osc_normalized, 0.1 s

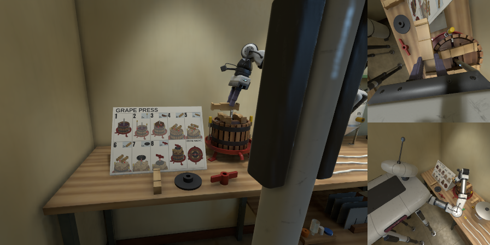R 662 -98 293, 5 30 -95, 98 -20 -1, 28. Base. Camera -17 314 407, 93 -26 -26, -27 -96 1

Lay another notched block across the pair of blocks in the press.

[0.063, -0.121, -0.050, 0.000, -0.004, 0.018, 1.00, 0.000, 0.000, 0.000]
